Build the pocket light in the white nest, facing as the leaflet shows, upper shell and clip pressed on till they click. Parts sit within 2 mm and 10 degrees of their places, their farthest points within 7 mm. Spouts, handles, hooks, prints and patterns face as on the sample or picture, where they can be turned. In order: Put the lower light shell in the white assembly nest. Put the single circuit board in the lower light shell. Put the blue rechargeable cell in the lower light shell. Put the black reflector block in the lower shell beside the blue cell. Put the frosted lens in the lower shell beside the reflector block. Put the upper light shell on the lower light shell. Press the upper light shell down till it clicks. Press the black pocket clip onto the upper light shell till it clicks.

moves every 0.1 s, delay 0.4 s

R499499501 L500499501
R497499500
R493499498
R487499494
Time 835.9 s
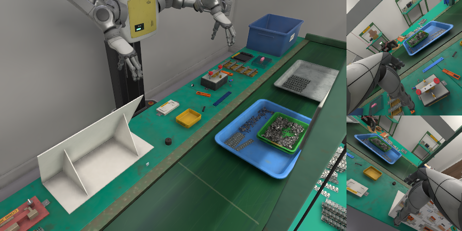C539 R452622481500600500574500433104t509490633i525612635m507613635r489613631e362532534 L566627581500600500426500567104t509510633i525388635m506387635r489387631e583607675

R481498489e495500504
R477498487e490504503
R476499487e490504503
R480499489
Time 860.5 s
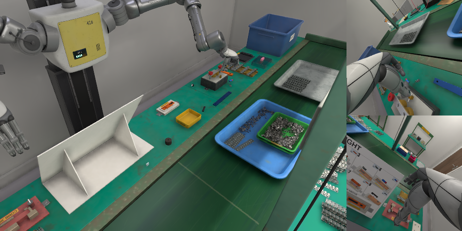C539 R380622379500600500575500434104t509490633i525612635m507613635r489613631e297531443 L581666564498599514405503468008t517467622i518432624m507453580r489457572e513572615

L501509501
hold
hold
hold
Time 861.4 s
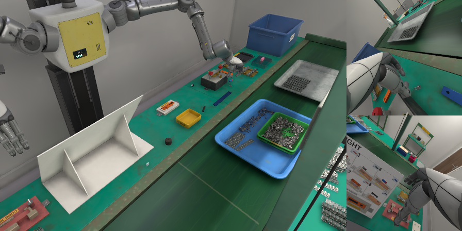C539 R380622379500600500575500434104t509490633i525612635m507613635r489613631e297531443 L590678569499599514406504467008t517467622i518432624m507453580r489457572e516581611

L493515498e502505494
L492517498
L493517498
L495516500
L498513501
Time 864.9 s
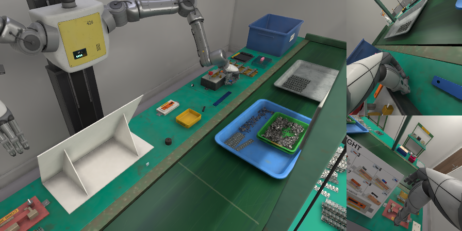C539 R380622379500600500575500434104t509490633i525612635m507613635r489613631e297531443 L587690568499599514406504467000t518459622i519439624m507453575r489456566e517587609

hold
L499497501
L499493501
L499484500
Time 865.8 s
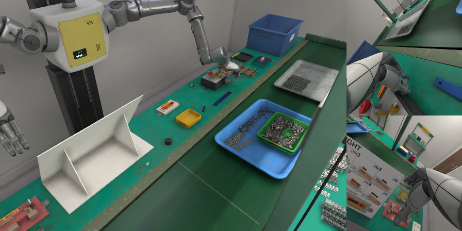C539 R380622379500600500575500434104t509490633i525612635m507613635r489613631e297531443 L587685568499599514406504467000t518459622i519439624m507453575r489456566e517584611

L475473486500508501500
L466483480500511501500
L458493476500513500500
L454498474500515500500
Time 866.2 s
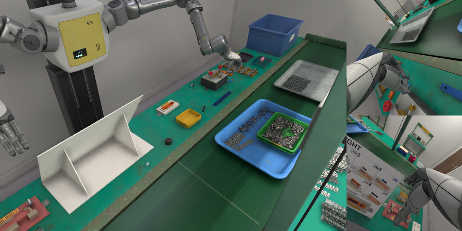C539 R380622379500600500575500434104t509490633i525612635m507613635r489613631e297531443 L585668568499599514405504468000t518459622i519439624m507453575r489456566e514575615

L452501473500515501500e499497500
L452501473500515501500
L452500473500515501500
L452501473500516501500
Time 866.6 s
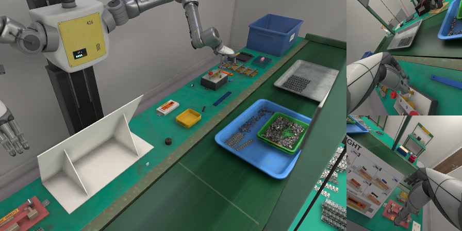C539 R380622379500600500575500434104t509490633i525612635m507613635r489613631e297531443 L572660560502599514402504482000t518459622i519439624m507453575r489456566e511571621

L452501473500516501500
L451501472500515501500e506501486
L452503473500515501500e508502482
L454506473500515501500e510506481
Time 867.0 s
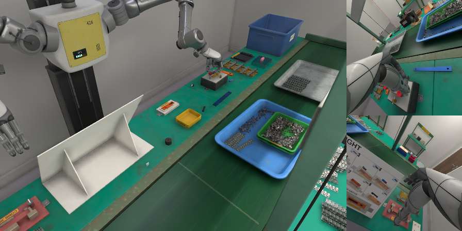C539 R380622379500600500575500434104t509490633i525612635m507613635r489613631e297531443 L552660548505599514400504504000t518459622i519439624m507453575r489456566e510570621

L455512474500514501500e512511477
L456518475500514501500e512516471
L458523477500514500500e513520470
L460526478499513500500e512524468
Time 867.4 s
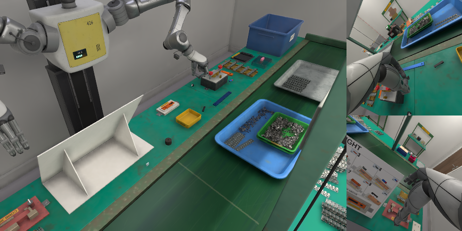C539 R380622379500600500575500434104t509490633i525612635m507613635r489613631e297531443 L532661537508599513404504527000t518459622i519439624m507453575r489456566e512571617

L462527479499512501500
L465527481500511501500
L473524485500509500500
L481522490500506500500
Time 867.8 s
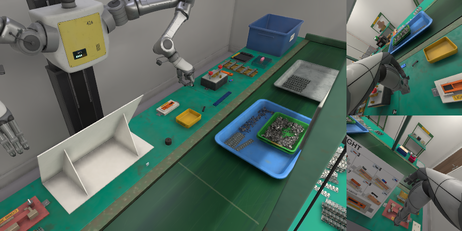C539 R380622379500600500575500434104t509490633i525612635m507613635r489613631e297531443 L514668526510599512411504546000t518459622i519439624m507453575r489456566e517577605

L490518495499503501500e501514488
L496514499
L499509501500501500500
L500505501
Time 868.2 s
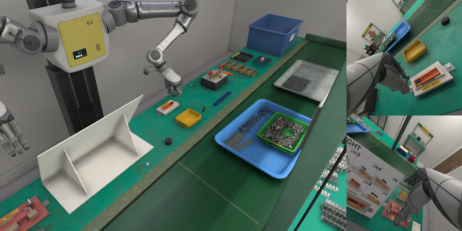C539 R380622379500600500575500434104t509490633i525612635m507613635r489613631e297531443 L500679518512599510420504560000t518459622i519439624m507453575r489456566e521589592

L500502501
hold
hold
L500499501
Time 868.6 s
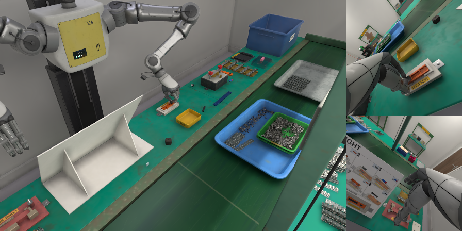C539 R380622379500600500575500434104t509490633i525612635m507613635r489613631e297531443 L497686516512599509422504562000t518459622i519439624m507453575r489456566e521594588

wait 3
L500500501
L500500501500499500500
L500501501
L500502501
L500502501
L500502501t500498499
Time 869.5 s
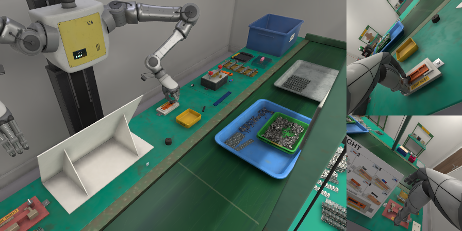C539 R380622379500600500575500434104t509490633i525612635m507613635r489613631e297531443 L497686516512599509422504562000t518459622i519439624m507453575r489456566e521595588

Lt500499500i500501500
Lt500501500i500499500
hold
Lt500501500i500498500
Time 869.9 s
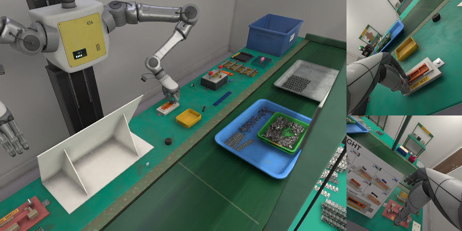C539 R380622379500600500575500434104t509490633i525612635m507613635r489613631e297531443 L497687516512599509421504561000t518459622i519439624m507453575r489456566e521595588

L499500501t500502500
Lt499504500i499495501
Lt499505500i499495501
Li499495501
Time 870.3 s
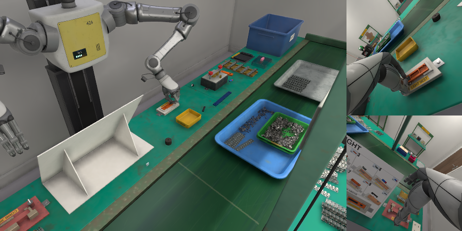C539 R380622379500600500575500434104t509490633i525612635m507613635r489613631e297531443 L497687516512599509421504561000t518460622i519439623m507453575r489456566e521596588

Lt499503500
Li500501500
hold
hold
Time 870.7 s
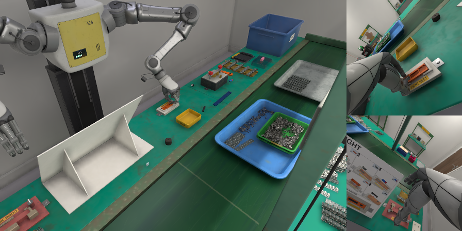C539 R380622379500600500575500434104t509490633i525612635m507613635r489613631e297531443 L497687516512599509421504561002t518463622i519435623m507453575r489456566e521596588

L500497501
L500495501t500500501
L500490501m500500501r500500501
L501485502t500501500i500498500m500500502r500501503
L506479506499500500500t500503500i500497500r500501504e500481514
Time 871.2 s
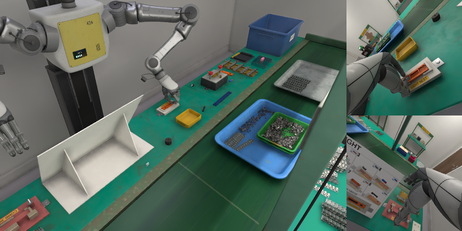C539 R380622379500600500575500434104t509490633i525612635m507613635r489613631e297531443 L497688516512599509421503561005t517465622i518434624m507453575r489456566e521596588

L512475510m500500502e498474521
L521471516499501501500m500500502r500500502
L527469521499502501500m500500503
L532466525499502501500r500500501
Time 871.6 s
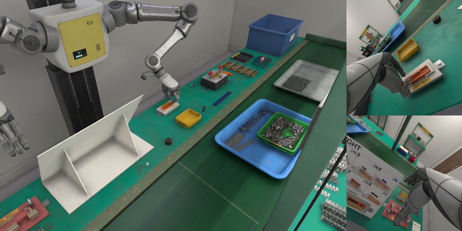C539 R380622379500600500575500434104t509490633i525612635m507613635r489613631e297531443 L497685516512599509421503562005t517465623i518434624m507453576r489456567e521593589

L534465527499502501500
L536466527499503501500e474470552
L536468527499503501500e472474547
L537472528498502501500e472481543
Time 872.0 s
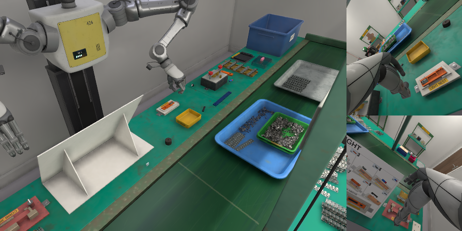C539 R380622379500600500575500434104t509490633i525612635m507613635r489613631e297531443 L506672522511599508422504563009t517468622i518431624m507454579r489457571e518581604

L539479530498502501500
L541486532499502501500
L543493533499503501500
L544497533498503501500
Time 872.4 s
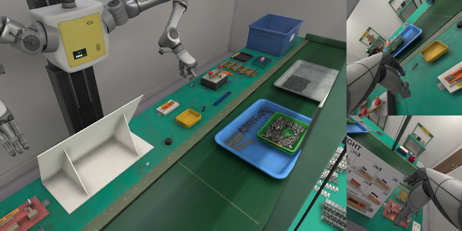C539 R380622379500600500575500434104t509490633i525612635m507613635r489613631e297531443 L521658533510599506425503566009t517468623i518431624m507453580r489457571e508569626

L544499533498502500500
L544499534499502500500
L544499534499503501500
L544499533499503501500
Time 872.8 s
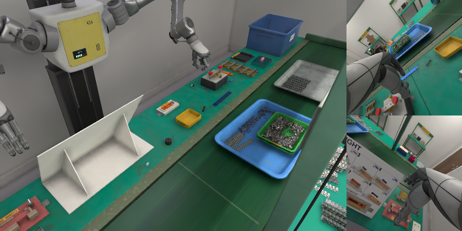C539 R380622379500600500575500434104t509490633i525612635m507613635r489613631e297531443 L538652546507600504427503568009t517468623i518431624m507453580r489457571e498565640

L544499533499503500500
L544501533499503501500
L542503532499503501500
L537511528
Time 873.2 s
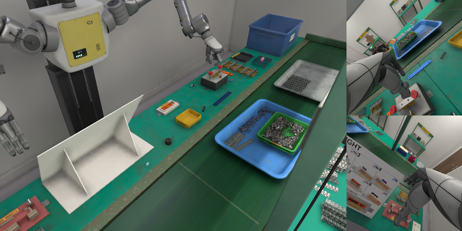C539 R380622379500600500575500434104t509490633i525612635m507613635r489613631e297531443 L557652559506600501430503571009t517468623i518431624m507453580r489457571e494565645

L533521526500502500500
L528532521500502500500
L523540518500502501500
L519544515
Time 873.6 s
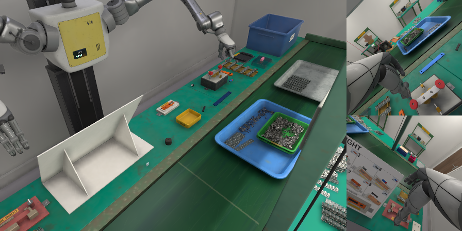C539 R380622379500600500575500434104t509490633i525612635m507613635r489613631e297531443 L576653573504600498433504574009t517468623i518431624m507453580r489457571e496565642

L516543513500501500500
L511536510
L507526507e509523489
L503515503
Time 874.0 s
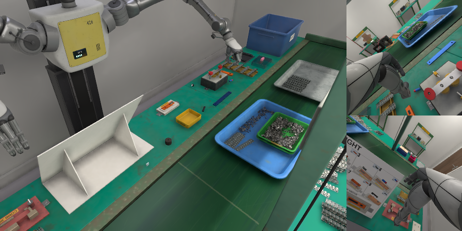C539 R380622379500600500575500434104t509490633i525612635m507613635r489613631e297531443 L589666582502600497435503576009t517468623i518431624m507453580r489457571e504571634

L500507501
hold
L499499500
L499499500
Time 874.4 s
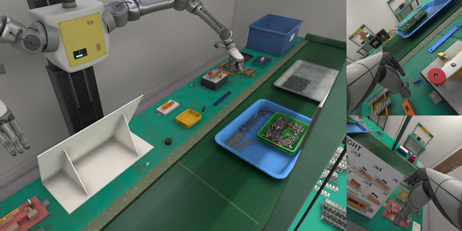C539 R380621379500600500575500434104t509490633i525612635m507613635r489613631e297531443 L595682586502600497436503577009t517468623i518431624m507453580r489457571e509584628

hold
hold
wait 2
L498498500
hold
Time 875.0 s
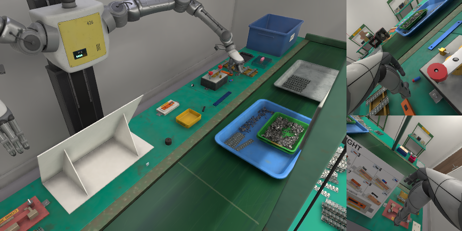C539 R380622379500600500575500434104t509490633i525612635m507613635r489613631e297531443 L595684586502600497436503577009t517468623i518431624m507453580r489457571e510586628

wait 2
L497500498500501500500
L494502495
L492506493500502500500
L491509492500502500500
L492511494
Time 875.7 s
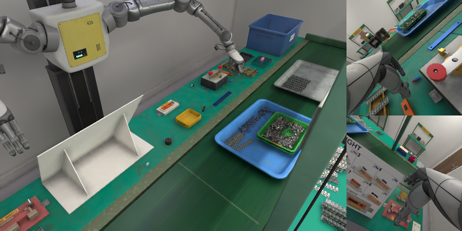C539 R380622379500600500575500434104t509490633i525612635m507613635r489613631e297531443 L595684586502600497436503577009t517468623i518431624m507453580r489457571e510585628

L494512496500501500500
L497510498
L499508499
L499505501
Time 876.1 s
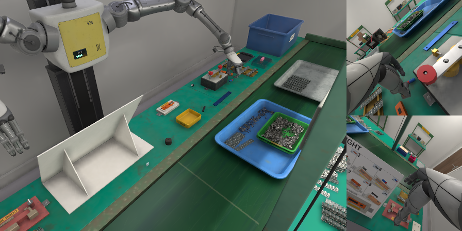C539 R380622379500600500575500434104t509490633i525612635m507613635r489613631e297531443 L592686583502600497438503578009t517468623i518431624m507453580r489457571e510586628

L499502501e499508503
Le499505502
hold
hold
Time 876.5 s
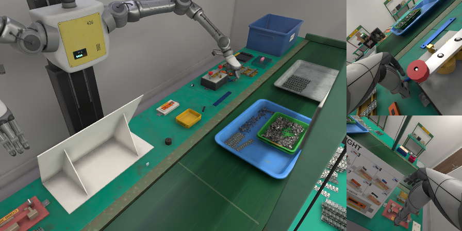C539 R380622379500600500575500434104t509490633i525612635m507613635r489613631e297531443 L591692582502600497438503579009t517468623i518431624m507453580r489457571e511589627

Lt500498500i500502500
Lt501494500i500506500
L499499500
Lt501494500i501506500
Lt501494500i501506500
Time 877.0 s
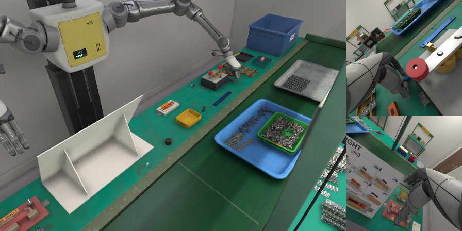C539 R380622379500600500575500434104t509490633i525612635m507613635r489613631e297531443 L591692582502600497438503579009t517468623i518431624m507453580r489457571e510590628

Lt501494500i501506500
Lt501494500i501506500
Lt500498499i500502498
Lt501495498i501505497m500500498r500500498
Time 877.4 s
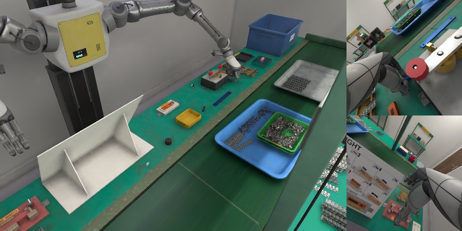C539 R380622379500600500575500434104t509490633i525612635m507613635r489613631e297531443 L591692582502600497438503579001t518462623i519437624m507453580r489457571e510591628

Lm500500496r500500497
Lt501494498i501506498r500500497
Lm500500496r500500497
hold
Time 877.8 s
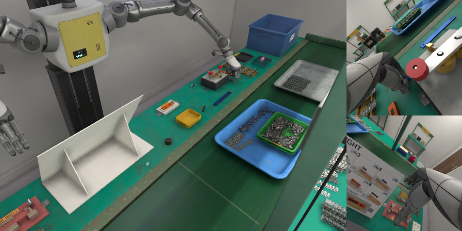C539 R380622379500600500575500434104t509490633i525612635m507613635r489613631e297531443 L591692582502600497438503579000t518459624i519440625m507453580r489457571e510590628

Lm500500497r500500497
hold
Lm500499498r500499498
L499497500
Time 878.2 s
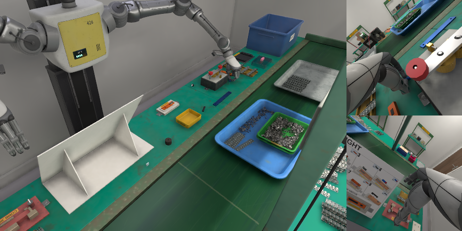C539 R380622379500600500575500434104t509490633i525612635m507613635r489613631e297531443 L591692582502600497438503579000t518459623i520440625m507453576r489457568e510590627

L499495500
L499491500m500500499r500499499
L499489500
L499489500
L499492500
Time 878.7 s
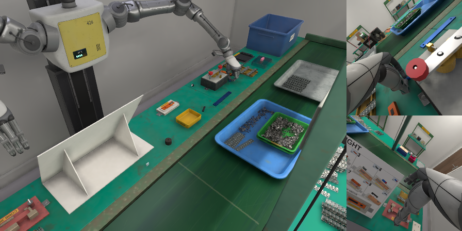C539 R380622379500600500575500434104t509490633i525612635m507613635r489613631e297531443 L591692582502600497438503579000t518459623i519440625m507453572r489456565e510590628

hold
hold
hold
L499496500
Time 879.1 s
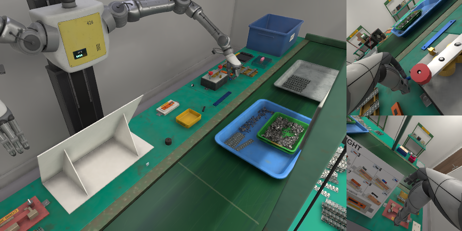C539 R380622379500600500575500434104t509490633i525612635m507613635r489613631e297531443 L591688582502600497438503579000t518459623i519440625m507453572r489455564e510588628

L499491500
L499482501
L499472501
L498460500
L497453499500501500500
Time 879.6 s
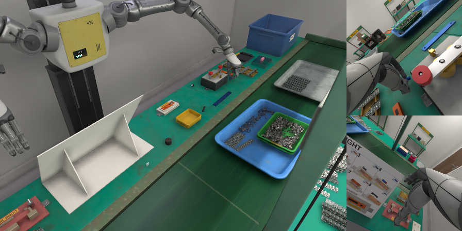C539 R380622379500600500575500434104t509490633i525612635m507613635r489613631e297531443 L591687582502600497438503579000t518459623i519440625m507453572r489455564e509587629

L494456497499504500500e492480508
L491464494499507500500
L486476490500512500500
L482487487500516500500
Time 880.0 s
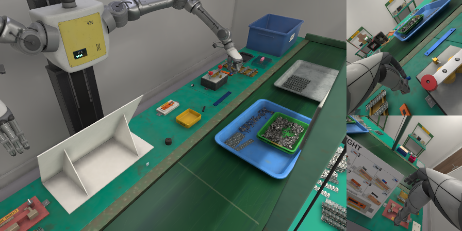C539 R380622379500600500575500434104t509490633i525612635m507613635r489613631e297531443 L591677582502600497438503579000t518459623i519440625m507453572r489455564e507581632

L478495484500518501500
L477497484500519501500
L477499484500520501500
L476499483500520500500
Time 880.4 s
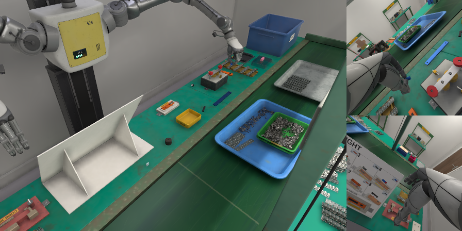C539 R380622379500600500575500434104t509490633i525612635m507613635r489613631e297531443 L588662580502600497447504584000t518459623i519440625m507453572r489455564e503574636

L476499483500519500500
L476500484500519501500
L477500484499520501500e507503491
L477499483499520501500
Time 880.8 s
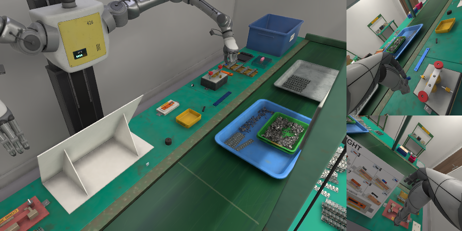C539 R380622379500600500575500434104t509490633i525612635m507613635r489613631e297531443 L579660574501600497471503596000t518459623i519440625m507453572r489455564e503574636

L477498483500519500500
L476499484500519500500
L477499484500520500500
L477500483500520501500
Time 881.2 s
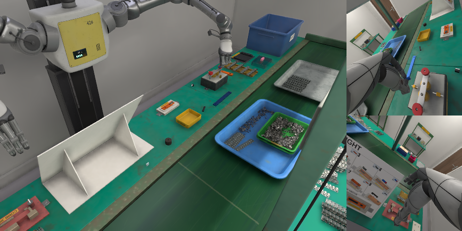C539 R380621379500600500575500434104t509490633i525612635m507613635r489613631e297531443 L569661567500600496500504600000t518459623i519440625m507453572r489455564e504575635

L477499483500519501500
L477499484500519500500
L476499484500519500500e507500487
L476499484500519501500
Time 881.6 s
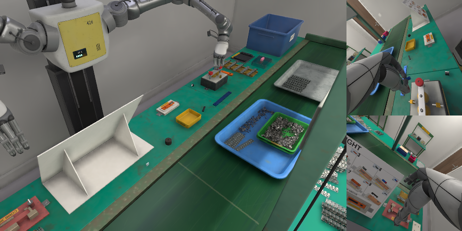C539 R380622379500600500575500434104t509490633i525612635m507613635r489613631e297531443 L559660560500600496528504596000t518459623i519440625m507453572r489455564e506576632

L477498483500519501500
L477499483500520500500
L477499483500520500500
L477499484500519500500
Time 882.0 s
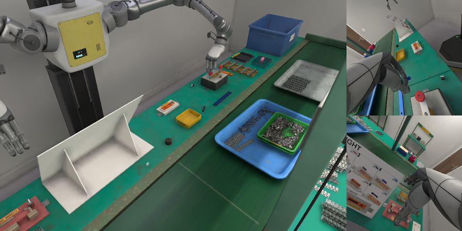C539 R380622379500600500575500434104t509490633i525612635m507613635r489613631e297531443 L549661553498600497554503584000t518459623i519440625m507453572r489455564e509577628

L477499484500519500500
L477499484500519500500
L477499484500519500500
L476499484500519501500e508502478
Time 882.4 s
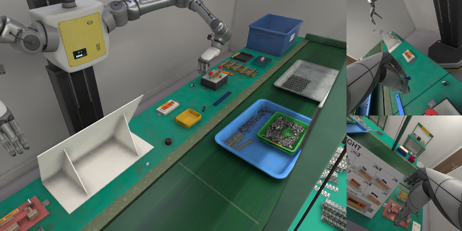C539 R380622379500600500575500434104t509490633i525612635m507613635r489613631e297531443 L540660546497600498576504565000t518459623i519440625m507453572r489455564e512578622

L477500484500519500500
L477502484500519500500
L477505484500520500500
L477507484500519500500
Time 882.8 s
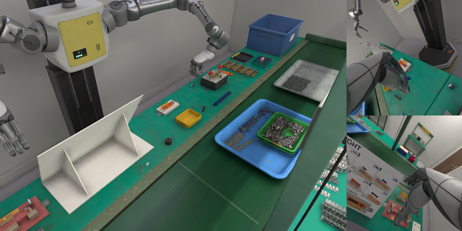C539 R380622379500600500575500434104t509490633i525612635m507613635r489613631e297531443 L530660539497600498591503541000t518459623i519440625m507453572r489455564e515580616

L477510484500519500500
L477512484500519500500e507508469
L476513484500519500500e506509469
L476513484500520500500
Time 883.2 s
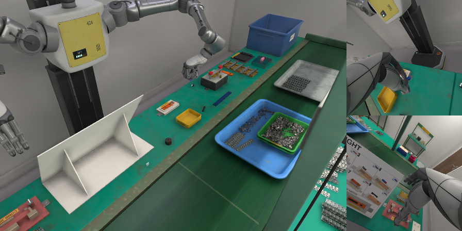C539 R380622379500600500575500434104t509490633i525612635m507613635r489613631e297531443 L521662532497600499599504514000t518459623i519440625m507453572r489455564e518582607

L477513484500520500500
L478513484500519500500
L477513484500519500500
L477513485500519500500
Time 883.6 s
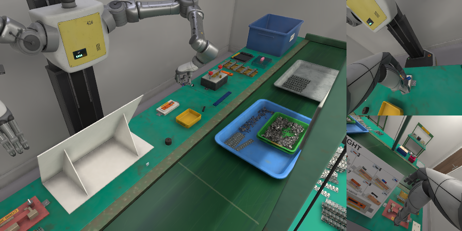C539 R380622379500600500575500434104t509490633i525612635m507613635r489613631e297531443 L511667525496600500599504486000t518459623i519440625m507453572r489455564e520586595

L478513485500518500500e499510468
L479514487500517500500e498508470
L484515489499514500500
L488515492499510500500
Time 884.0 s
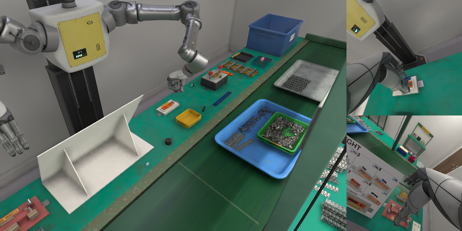C539 R380622379500600500575500434104t509490633i525612635m507613635r489613631e297531443 L501673518496600502591504458000t518459623i519440625m507453572r489455564e521591583

L493515497500505500500
L497513500
L499509501
L500506501
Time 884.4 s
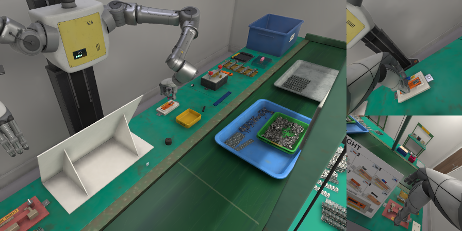C539 R380622379500600500575500434104t509490633i525612635m507613635r489613631e297531443 L493679512497600502578504437000t518459623i519440625m507453572r489455564e520596570

hold
hold
hold
hold
